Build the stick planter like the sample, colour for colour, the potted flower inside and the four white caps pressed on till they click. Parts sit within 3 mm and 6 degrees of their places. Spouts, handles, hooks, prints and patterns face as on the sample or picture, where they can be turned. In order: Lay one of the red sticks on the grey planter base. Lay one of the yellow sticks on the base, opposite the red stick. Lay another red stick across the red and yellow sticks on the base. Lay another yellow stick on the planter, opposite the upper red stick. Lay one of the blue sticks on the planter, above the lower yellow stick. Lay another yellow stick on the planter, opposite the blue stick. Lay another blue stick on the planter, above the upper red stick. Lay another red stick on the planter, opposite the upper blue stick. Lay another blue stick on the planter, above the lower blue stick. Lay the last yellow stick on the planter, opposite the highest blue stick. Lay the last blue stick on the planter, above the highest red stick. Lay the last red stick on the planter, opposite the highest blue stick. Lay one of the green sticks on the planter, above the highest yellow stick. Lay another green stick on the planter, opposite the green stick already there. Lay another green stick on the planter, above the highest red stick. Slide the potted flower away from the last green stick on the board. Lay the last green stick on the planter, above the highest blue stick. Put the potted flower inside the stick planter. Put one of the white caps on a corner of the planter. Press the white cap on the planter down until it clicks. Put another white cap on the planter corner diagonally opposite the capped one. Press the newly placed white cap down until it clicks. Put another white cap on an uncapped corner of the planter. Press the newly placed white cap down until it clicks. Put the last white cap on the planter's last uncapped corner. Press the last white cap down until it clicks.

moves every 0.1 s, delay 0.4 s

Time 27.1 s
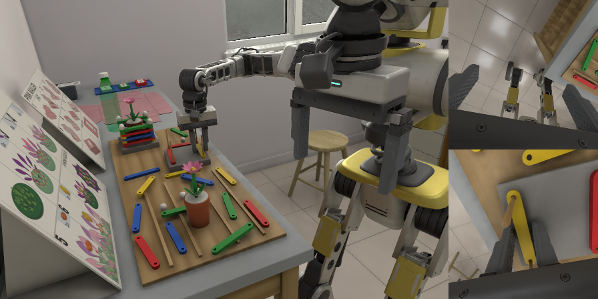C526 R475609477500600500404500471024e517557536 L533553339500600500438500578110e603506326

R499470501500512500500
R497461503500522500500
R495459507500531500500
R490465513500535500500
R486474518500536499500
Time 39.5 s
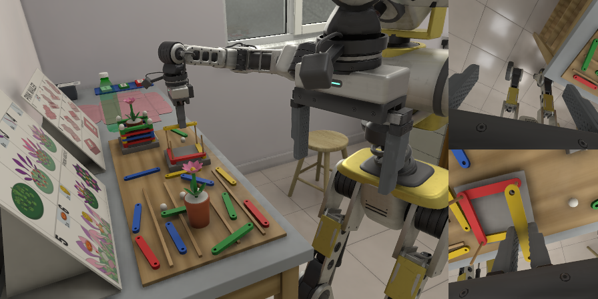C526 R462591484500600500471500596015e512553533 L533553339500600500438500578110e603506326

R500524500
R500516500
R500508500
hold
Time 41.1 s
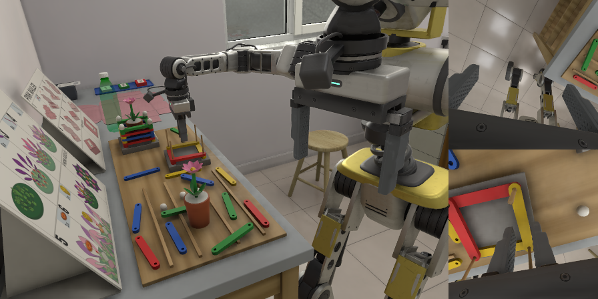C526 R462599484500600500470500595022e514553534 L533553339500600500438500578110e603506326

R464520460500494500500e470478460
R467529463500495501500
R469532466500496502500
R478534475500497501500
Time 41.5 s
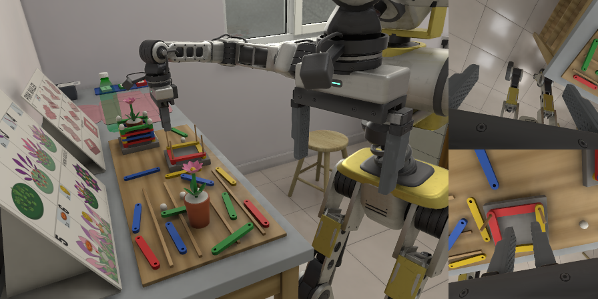C526 R450588472501600500462500593022e502544525 L533553339500600500438500578110e603506326

R487531486
R495520495
hold
hold
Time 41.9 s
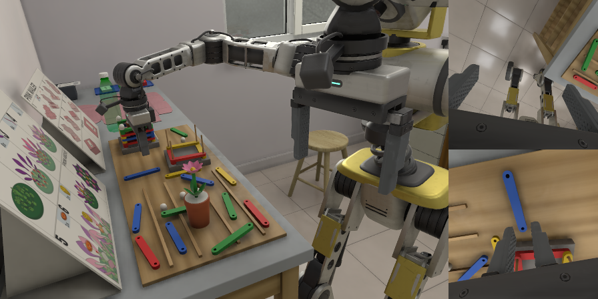C526 R436600456500600501456500590022e489538507 L533553339500600500438500578110e603506326

hold
R500509500
R500517500
R500518500
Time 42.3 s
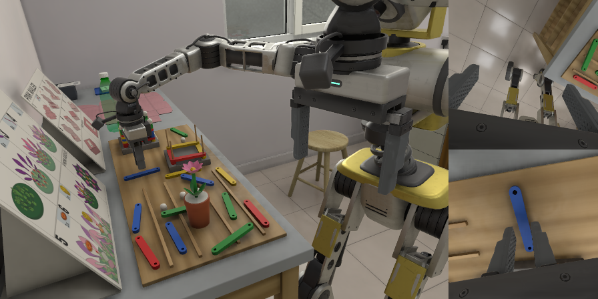C526 R434606454500600500455500590022e487539502 L533553339500600500438500578110e603506326

R500513500
R500506500
hold
R500500500
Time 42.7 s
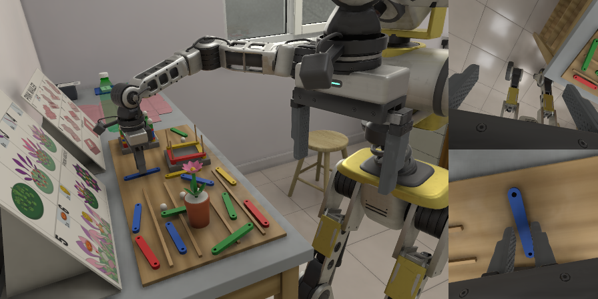C526 R434611454500600500456500590022e486540502 L533553339500600500438500578110e603506326

hold
R500500500500499500490
hold
hold
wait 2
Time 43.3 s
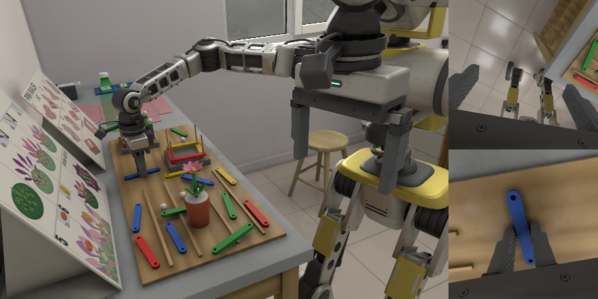C526 R434613454500600500455500590022e486541501 L533553339500600500438500578110e603506326

R500496500
R500490500500499500500
R503473502500490500500
R507458504500479500500
R514455509500471500500
R521461513500467499500
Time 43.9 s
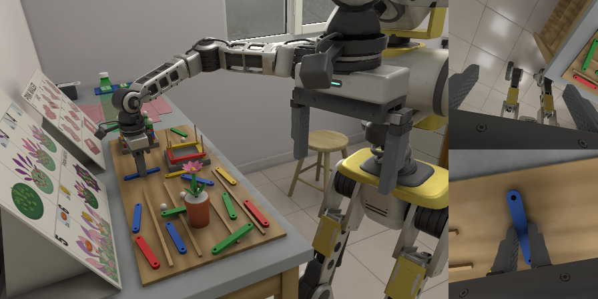C526 R434613454500600500455500589015e486541501 L533553339500600500438500578110e603506326

R527470517500465499500
R531478519500465499500
R534485521500465500500
R536490523500465500500
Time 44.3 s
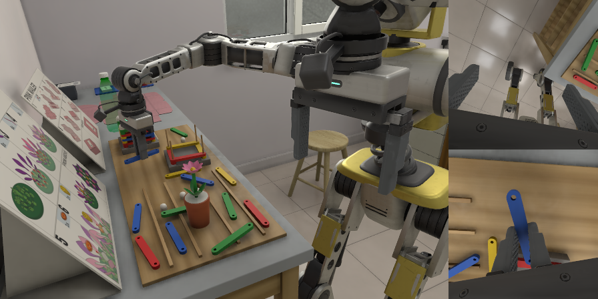C526 R437598456499600500432500574015e489538507 L533553339500600500438500578110e603506326

R538493524501465499500
R539495524501466499500
R535501521500472499500
R527506517500479499500e521518516
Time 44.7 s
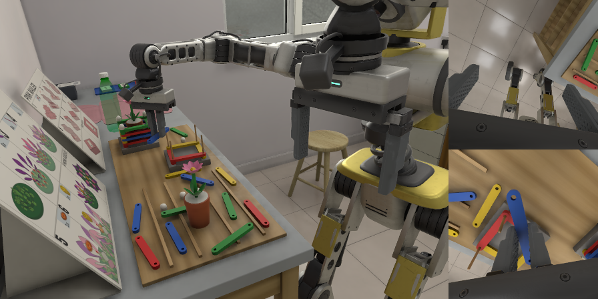C526 R451587464499600500404499530015e497541519 L533553339500600500438500578110e603506326

R515505509500488499500e511512508
R505502502
hold
hold
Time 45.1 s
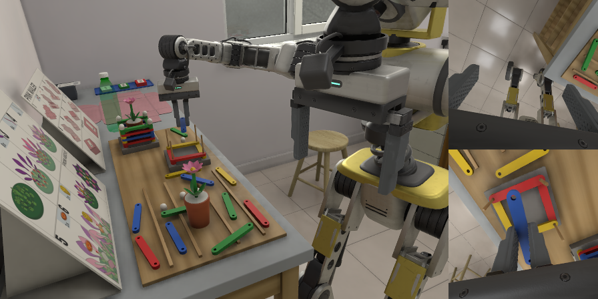C526 R467585473499600500402499482015e508548530 L533553339500600500438500578110e603506326

R508503503
R514506506500500500500
R511508505
R504508502
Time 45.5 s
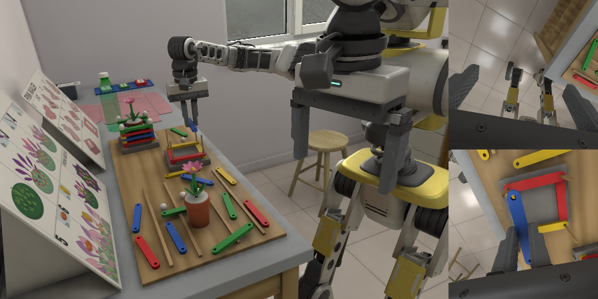C526 R471587475500600500404500471015e511551532 L533553339500600500438500578110e603506326

R500508500
R500508500
R500513500
R500518500
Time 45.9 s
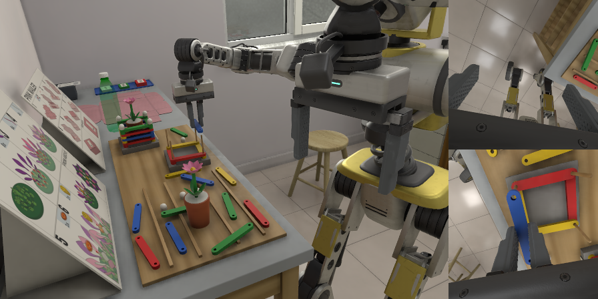C526 R475589477500600500404500471015e514554534 L533553339500600500438500578110e603506326

R500523500
R500525500
R500522500
R500515500
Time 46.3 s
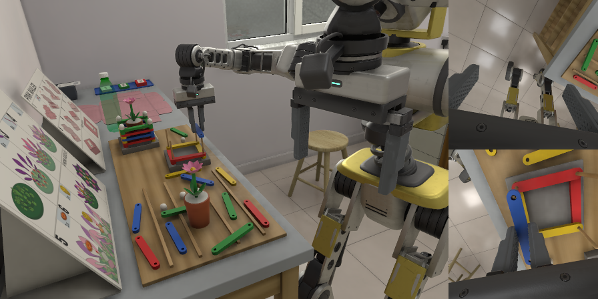C526 R475593477500600500404500471015e515554535 L533553339500600500438500578110e603506326

R500507500
Re500505499
hold
hold
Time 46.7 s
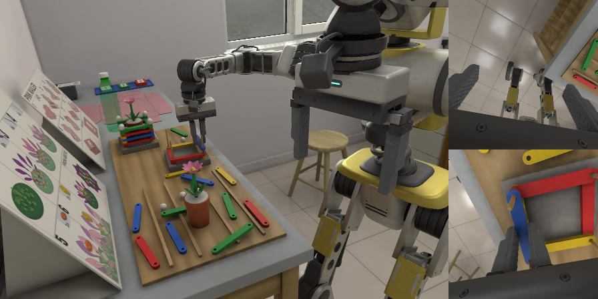C526 R475603477500600500404500471015e516555536 L533553339500600500438500578110e603506326

hold
R500500500500499500510
R500500500500499500507
hold
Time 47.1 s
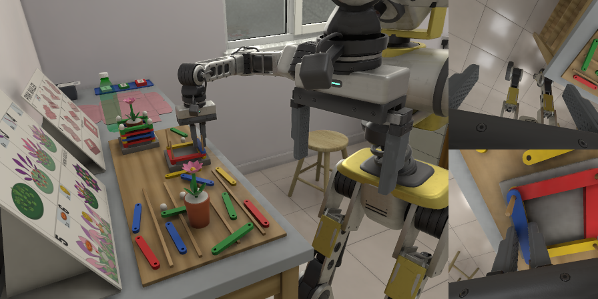C526 R475605477500600500404500471015e516556536 L533553339500600500438500578110e603506326

hold
R500497500500501500500
R500485499500506500500
R499472498499511500500
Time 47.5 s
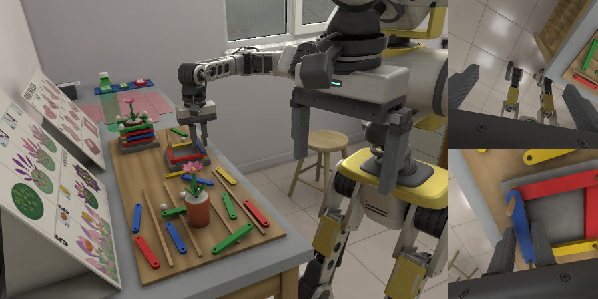C526 R475605477500600500405500470022e516556536 L533553339500600500438500578110e603506326

R498465494497520499500
R496465489496529499500
R494472480496533500500
R491483473496533501500
R489496470496534501500
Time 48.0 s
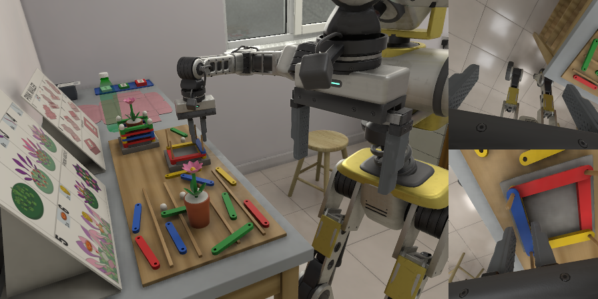C526 R475598476500600499402500479022e516555535 L533553339500600500438500578110e603506326

R489506470496534501500
R489514472496533502500
R489519474496533503500
R491525479496534503500
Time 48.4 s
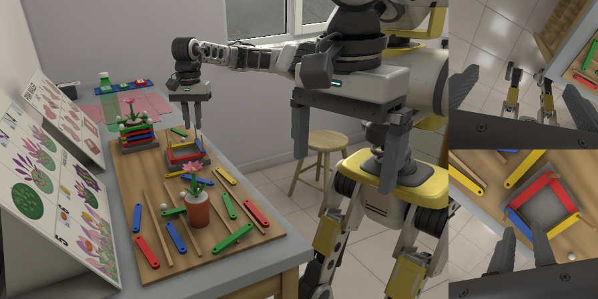C526 R472586469498600493403500524022e510550532 L533553339500600500438500578110e603506326

R493530483496533504500
R495532490497528504500
R497529495498522503500
R499517499499513501500
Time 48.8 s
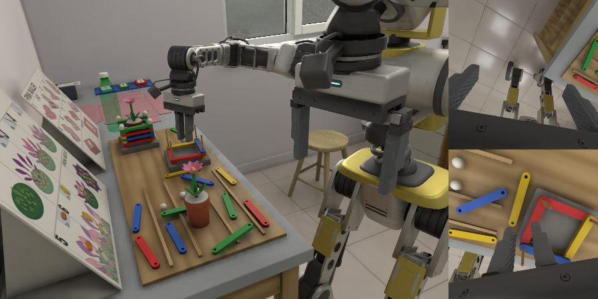C526 R467592456491599491426500568022e503546526 L533553339500600500438500578110e603506326

R500505500
hold
hold
hold
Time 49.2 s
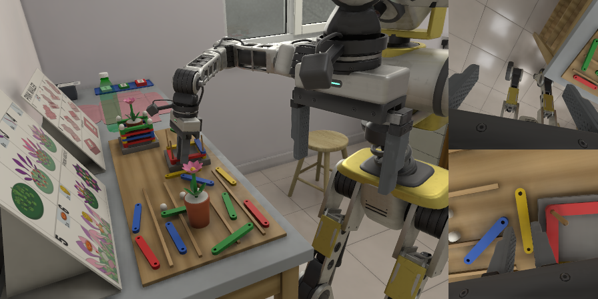C526 R464605451482598492460500592022e500545523 L533553339500600500438500578110e603506326

R500504500
R500508500
R500510500
R500511500
R500512500
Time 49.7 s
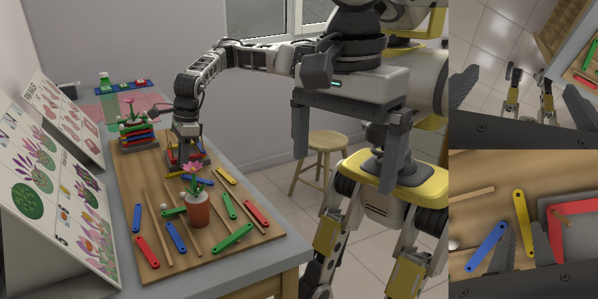C526 R464606451482598493464500593022e500545523 L533553339500600500438500578110e603506326

R500511500
R501507500
hold
hold
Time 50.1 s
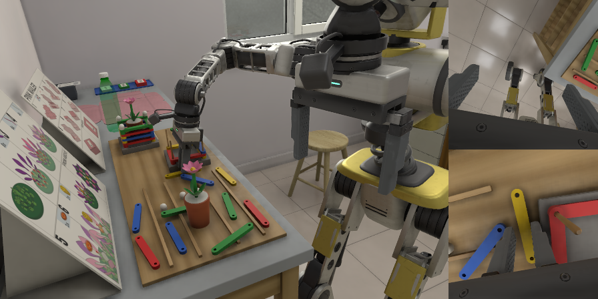C526 R464611451482598493464500593022e499546522 L533553339500600500438500578110e603506326

hold
R499499500500500501489
hold
R500500500
hold
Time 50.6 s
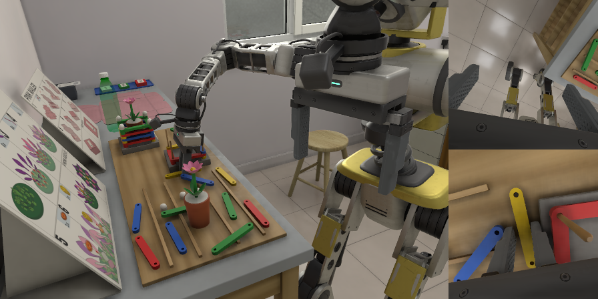C526 R464613451482598493464500593022e499546522 L533553339500600500438500578110e603506326

R500498500
R500494500
R500484500500494500500
R500470500500483500500
R500462501500473499500
